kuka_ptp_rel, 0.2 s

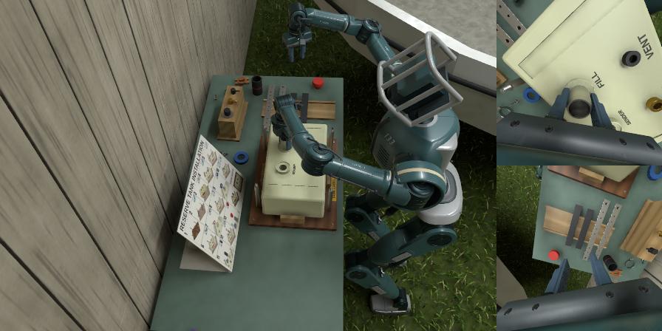R joints 107 69 -86 81 -87 111 -108, 450 -471 291, 0 0 -100, 86 50 0, 39. L joints 102 -8 -102 64 -73 83 -72, 472 -104 168, 0 0 -100, -63 77 0, 38. Torso joints 315. Base. Camera 354 1143 1593, 14 -61 -78, -99 -12 -8

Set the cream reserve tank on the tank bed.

R: PTP_REL {A1 0.06, A2 0.08, A3 0.03, A4 0.13, A5 0.02, A6 0.05, A7 0.05}
R: GRIP(39.2)
L: PTP_REL {A1 0.09, A2 -1.15, A3 0.38, A4 -2.67, A5 1.23, A6 2.28, A7 -1.51}
L: GRIP(0.0)
